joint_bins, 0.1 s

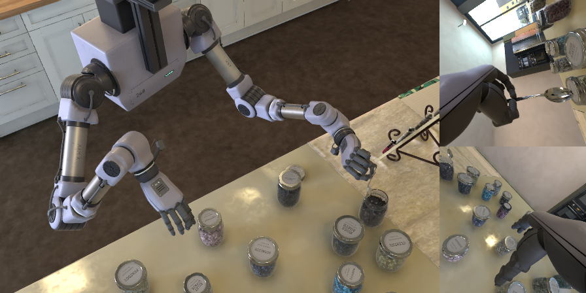R joints 27 41 132 -136 112 -151, 424 -257 300, 0 0 -100, 100 0 0, 96, tips 15 -12 123, 26 105 124, 5 106 125, -16 106 122, -40 102 103. L joints 32 8 85 69 -39 -119, 757 215 272, 99 3 -17, -9 93 -35, 0, tips 15 -37 109, 21 -52 110, 5 -44 67, -12 -42 59, -28 -39 54. Torso joints 590. Base. Camera 1034 -637 1335, -49 45 -75, 73 68 -6

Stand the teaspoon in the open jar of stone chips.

128 129 128 129 128 129 255 128 128 128 128 128 128 128 128 128 128 128 128 128 128 128 127 128 129 128 128 128 0 128 128 128 128 128 128 128 128 128 128 128 128 128 128 128 128 138 128 132
